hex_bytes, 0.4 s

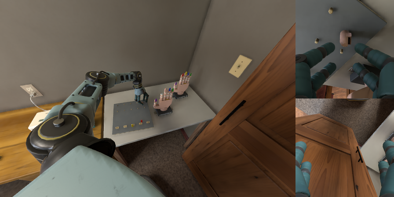R 364 47 67, 0 100 0, -78 0 63, 112, tips 19 -66 131, 19 66 131, -19 66 131, -19 -66 131. L -40 593 545, 21 95 -23, 74 0 68, 29, tips 18 22 131, 19 -23 131, -19 -22 131, -19 22 131. Base. Head 39 46. Camera 651, 0 72 70, 100 0 0

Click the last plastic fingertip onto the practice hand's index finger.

80080080080080080000080080080080080080080080080080080080083A80089A800800800BFD800800800800800800800800800800800800800800800800800
